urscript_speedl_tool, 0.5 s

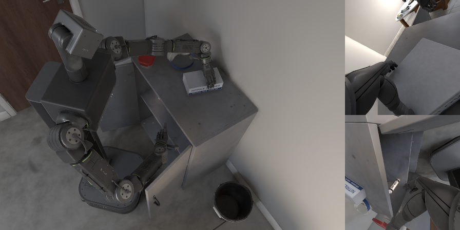R 19 1281 670, 5 -14 99, 1 99 14, 81, tips 13 -10 103, 18 89 104, 3 90 105, -11 90 102, -24 88 86. L 256 1269 1001, 12 99 7, -26 -4 96, 81, tips 13 31 88, 18 -110 90, 4 -110 91, -10 -111 88, -26 -105 71. Camera 2223, 4 86 51, 100 -5 0

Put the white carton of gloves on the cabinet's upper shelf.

speedl(in_tool([-0.001, 0.000, 0.000, 0.00, 0.00, 0.00]), a=5) # right
rq_move(0) # right
set_thumb([0.000, 0.000, 0.000]) # right
set_index([0.000, 0.000, 0.000]) # right
set_middle([0.000, 0.000, 0.000]) # right
set_ring([0.000, 0.000, 0.000]) # right
set_little([0.000, 0.000, 0.000]) # right
speedl(in_tool([0.000, 0.000, 0.000, 0.00, 0.00, 0.00]), a=5) # left
rq_move(0) # left
set_thumb([-0.002, -0.011, 0.010]) # left
set_index([0.000, 0.014, 0.011]) # left
set_middle([0.000, 0.008, 0.007]) # left
set_ring([0.000, 0.020, 0.015]) # left
set_little([0.003, 0.015, 0.017]) # left
